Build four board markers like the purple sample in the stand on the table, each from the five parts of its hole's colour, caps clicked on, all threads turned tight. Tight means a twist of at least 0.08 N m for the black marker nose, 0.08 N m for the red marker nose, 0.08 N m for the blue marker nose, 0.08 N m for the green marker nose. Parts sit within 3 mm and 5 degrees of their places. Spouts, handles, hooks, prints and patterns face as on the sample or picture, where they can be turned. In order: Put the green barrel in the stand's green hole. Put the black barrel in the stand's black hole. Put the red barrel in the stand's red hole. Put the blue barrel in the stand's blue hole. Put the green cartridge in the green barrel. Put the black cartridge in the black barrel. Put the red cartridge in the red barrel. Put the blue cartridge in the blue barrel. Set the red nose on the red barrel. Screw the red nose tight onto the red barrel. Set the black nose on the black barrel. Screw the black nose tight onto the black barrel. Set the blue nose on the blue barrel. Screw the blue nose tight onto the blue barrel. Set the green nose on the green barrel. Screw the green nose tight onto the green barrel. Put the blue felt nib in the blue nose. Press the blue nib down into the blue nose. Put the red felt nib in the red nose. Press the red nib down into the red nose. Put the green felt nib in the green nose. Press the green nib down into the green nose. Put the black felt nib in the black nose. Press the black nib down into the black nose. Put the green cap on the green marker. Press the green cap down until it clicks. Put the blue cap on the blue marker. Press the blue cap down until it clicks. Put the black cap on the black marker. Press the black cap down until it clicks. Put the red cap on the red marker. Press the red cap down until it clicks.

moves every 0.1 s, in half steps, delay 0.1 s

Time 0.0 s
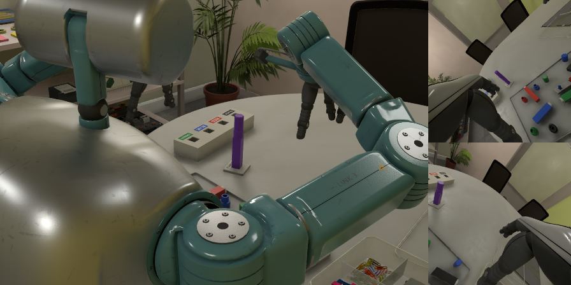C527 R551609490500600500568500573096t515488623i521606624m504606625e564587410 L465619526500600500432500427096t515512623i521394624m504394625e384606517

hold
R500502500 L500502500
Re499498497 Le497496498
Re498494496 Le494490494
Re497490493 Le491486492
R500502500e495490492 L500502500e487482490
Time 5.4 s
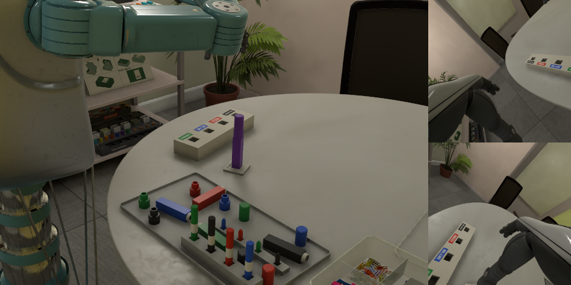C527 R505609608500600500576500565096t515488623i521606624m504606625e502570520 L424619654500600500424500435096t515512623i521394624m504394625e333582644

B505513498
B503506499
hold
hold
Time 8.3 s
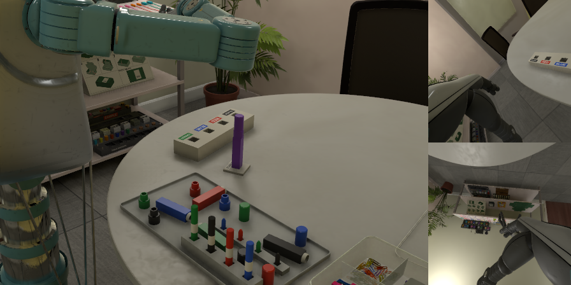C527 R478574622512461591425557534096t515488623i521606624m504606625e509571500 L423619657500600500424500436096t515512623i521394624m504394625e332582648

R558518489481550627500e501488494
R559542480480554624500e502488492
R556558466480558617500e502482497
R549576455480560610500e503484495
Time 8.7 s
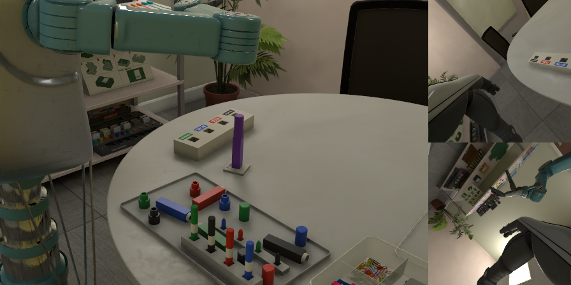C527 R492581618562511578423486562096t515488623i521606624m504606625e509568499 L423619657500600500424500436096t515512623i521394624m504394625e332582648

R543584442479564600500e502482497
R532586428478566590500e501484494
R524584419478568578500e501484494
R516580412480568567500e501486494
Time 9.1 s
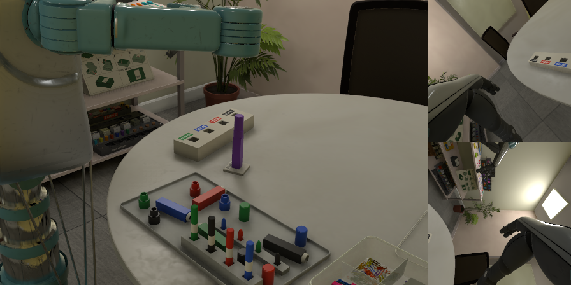C527 R501601603562567541482462590096t515488623i521606624m504606625e509565497 L423618657500600500423500436096t515512623i521394624m504394625e332582648

R510572407480568556500e501486498
R504560406480566544500e501488498
R501550407479560534500e499486502
R498540412480554525500e500488500
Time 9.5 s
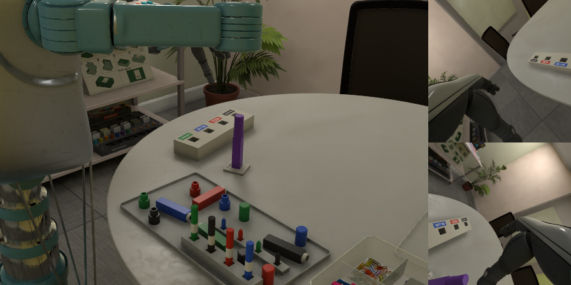C527 R501617582542591504539478589096t515488623i521606624m504606625e510563496 L423618657500600500423500436096t515512623i521394624m504394625e332582648

R497530421482548517500e501494498
R496520430485540512500e499490502
R496514441486534508500e502488501
R498510454488526504500e500496500
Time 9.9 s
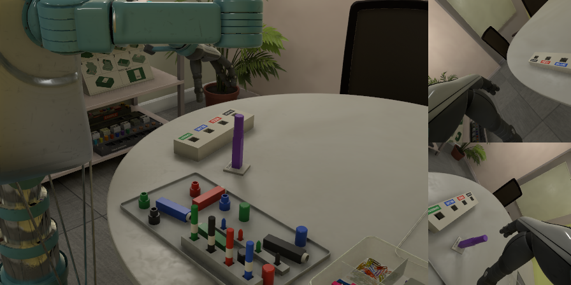C527 R500623564527594481568495573096t515488623i521606624m504606625e510561496 L423619657500600500424500436096t515512623i521394624m504394625e332582648

R496506467491518504500e499498502
R498504480495510501500
R500502493497504501500
hold
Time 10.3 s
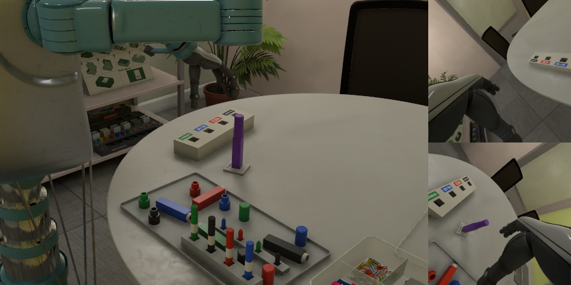C527 R499624558523594473577500564096t515488623i521606624m504606625e510561496 L423619657500600500423500436096t515512623i521394624m504394625e332582648

hold
R499504486t500501501i500499501m500498500 L505504496502506497500
R500512469498500499500t500507501i500493501m500493500 L510510492504514493500
R504526444496500495500t500511501i500488501m500488500 L516516486505524489500
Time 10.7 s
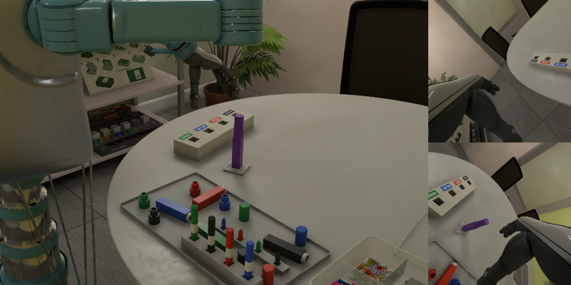C527 R499625556522594473577500564096t515489623i521604625m504605625e510561493 L424619657502600501422502438096t515512623i521394624m504394625e331582648

R509536424493500493500t500515501i500486500m500488500 L522520483507534485500
R515548406489500491500t500513500i500488500m500488500e499516436 L526524481508538484500
R516558397486500489500t500512500i500488500m500488500 L527524479509540482500
R506566394484502488500t500513500i500487500m500488500 L525524478509538482500
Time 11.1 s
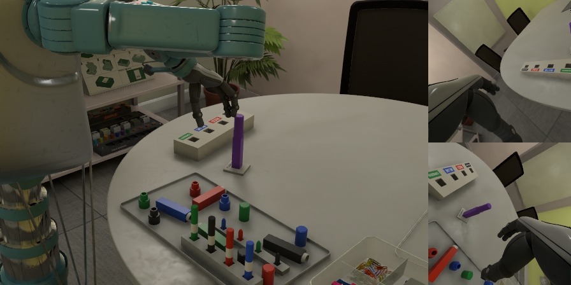C527 R502633538528590467577500564068t515506624i521587625m504589625e510565480 L429624653513599504410513459096t515512623i521394624m504394625e328582646

R494572398484502488500t500513500i500488500m500488500 L523522481508536484500
R482582407484500488500t500511500i500488500m500488500e487560468 L517518487505528489500
R471588417485500486500t500509500i500495500m500489500e478586470 L512512491502518492500
R465592431487500487500t500502500i500495500m500495500e469598478 L508506495501508494500
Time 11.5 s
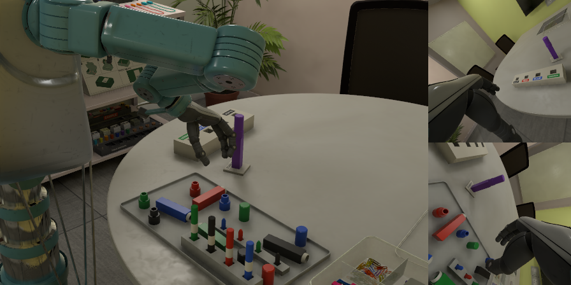C527 R500649517536583457577500564038t515520624i521572625m504574625e506579472 L434628650524597504405524482096t515512623i521394624m504394625e327583645

R464592448487500490500t500503500m500497500e467592489
R470580468491500492500e471574501 L500500500500500500500
R480564483493500496500t500507499i500495499m500497499
R490548494497500498500t500501500i500499500m500499500
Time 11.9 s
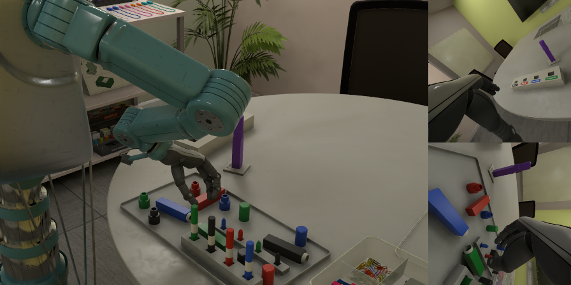C527 R493669507541576450577500564028t515525624i521567625m504569625e500595472 L435628649526596504405526485096t515512623i521394624m504394625e327584645

R495534497i500501500
R498518499500500500500
hold
R499500502
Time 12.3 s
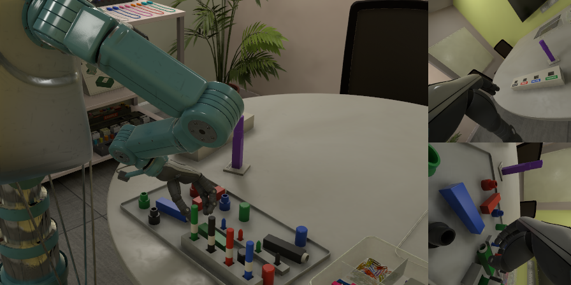C527 R493673506542575449577500564029t515525624i521568625m504569625e499598473 L435628649526596504405526485096t515512623i521394624m504394625e327584645

hold
hold
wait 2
R500510500
R497520501e492514498
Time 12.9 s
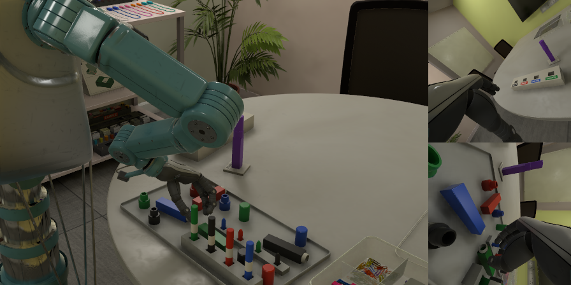C527 R492674506542575449577500564029t515525624i521568625m504569625e499598473 L435628649526597504405526485096t515512623i521394624m504394625e327584645

R497528501e487520494
R500528500e489518495
R503522495
R506514494
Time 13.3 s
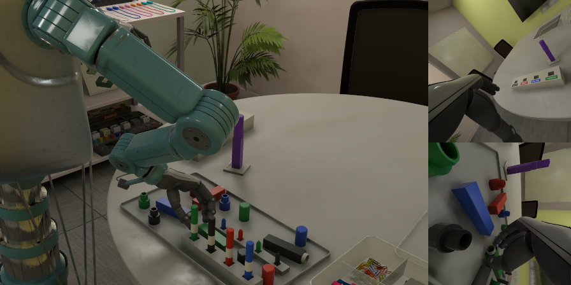C527 R492679506542575449577500564029t515525624i521568625m504569625e497602472 L435628649526597504405526485096t515512623i521394624m504394625e327584645

R508508491
R508504491
hold
R501500498
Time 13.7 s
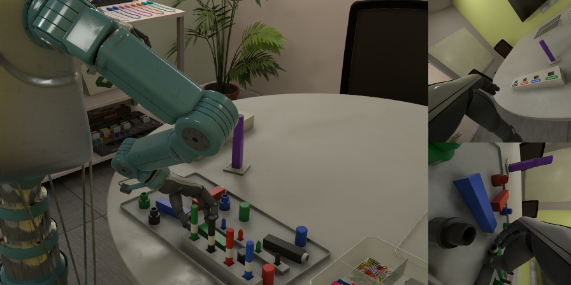C527 R494680504542575449577500564029t515525624i521568625m504569625e497601471 L435628649526597504405526485096t515512623i521394624m504394625e327584645

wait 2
Rt500505500i500495500m500495500
hold
Rt500505500i500495500m500495500
Rt500500499m500499500
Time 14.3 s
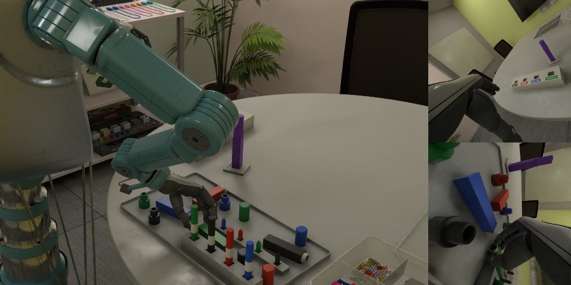C527 R494680504542575449577500564022t515528625i521564626m504565626e497601471 L435628649526597504405526485096t515512623i521394624m504394625e327584645

Rt500505499i500498499m500499499
Rt501510497i500496498m500497498
Rt501513497i500494498
Rm500496499
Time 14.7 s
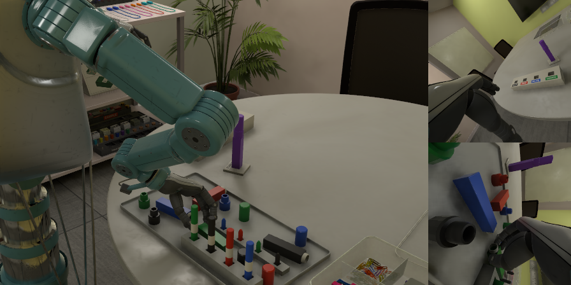C527 R494680504542575449577500564020t515529624i521564625m504564625e497601471 L435628649526597504405526485096t515512623i521394624m504394625e327584645

R500492500i499493498
R500476500
R504452509507504500500
R505428526521512501500
